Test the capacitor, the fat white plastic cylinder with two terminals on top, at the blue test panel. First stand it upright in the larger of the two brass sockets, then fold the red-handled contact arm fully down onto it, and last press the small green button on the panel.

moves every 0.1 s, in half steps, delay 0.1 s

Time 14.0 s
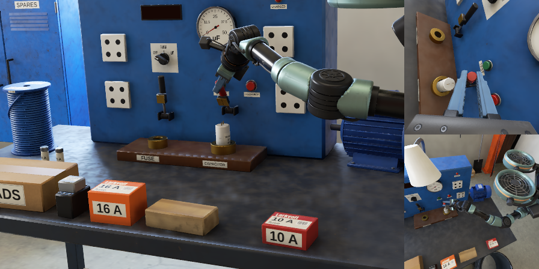C517 R505595661476560576532431565018e557577549

R491526478513444437500
R491530479512444438500
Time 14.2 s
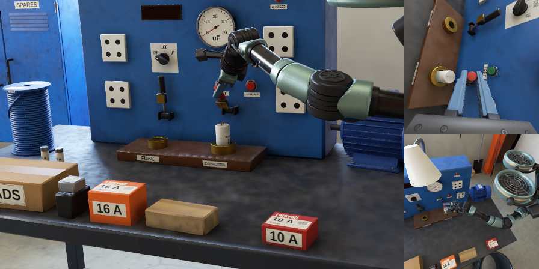C517 R504598659475561575508424565017e556577547

R491536479511446440500
R492540482511448447500
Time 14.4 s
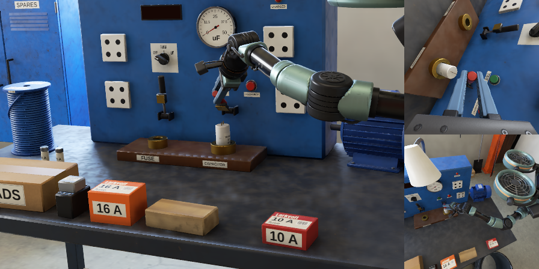C517 R503601657474564572477423560018e556578546

R493544485507450452500
R496546488504456459500
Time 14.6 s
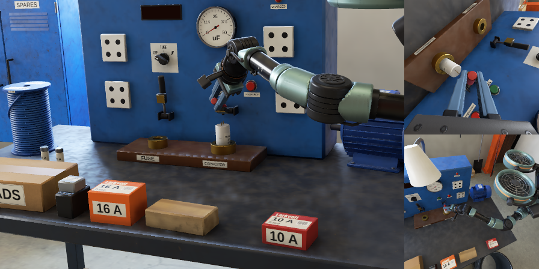C517 R502607654472567569447429547018e556578545

R498542493505466470500
R499534497501476479500
